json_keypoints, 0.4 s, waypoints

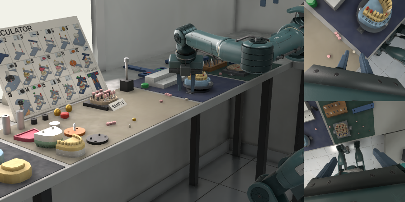R 325 -136 291, 0 0 -100, 0 -100 0, 110. L 371 392 50, 17 -30 -94, -87 -50 0, 32. Base. Camera -544 1789 553, 57 -76 -31, -80 -61 0
{"right": {"points": [325.4, -135.6, 410.8, 325.5, -70.5, 290.8, 325.2, -200.5, 290.8]}, "left": {"points": [350.0, 428.0, 162.9, 347.8, 378.8, 50.4, 393.3, 404.7, 50.3]}, "base": [0.0, 0.0, 0.000]}

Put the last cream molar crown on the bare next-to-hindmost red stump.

{"left": {"points": [353.5, 421.0, 145.4, 357.6, 375.1, 32.9, 391.5, 395.1, 32.8]}}
